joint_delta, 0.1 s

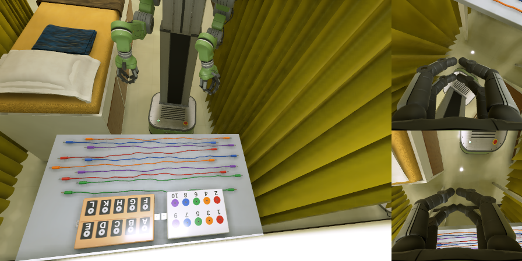R joints 6 -45 95 66 107 161 10, 400 -240 126, -1 -2 -100, -4 100 -2, 1, tips 18 -11 145, 18 6 145, -18 7 145, -18 -7 145. L joints -16 -42 82 82 93 153 -118, 414 192 132, 17 31 -94, 53 -83 -18, 2, tips 18 11 145, 18 -7 144, -18 -7 144, -18 7 144. Torso joints 743. Base. Camera 1128 9 851, -53 12 -84, -2 99 16

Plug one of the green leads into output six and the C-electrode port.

R481548484442475453433508t500498502i500507502m500506502r500494502 L508547468486472481555498t500494498i500510496m500510496r500490496 T499
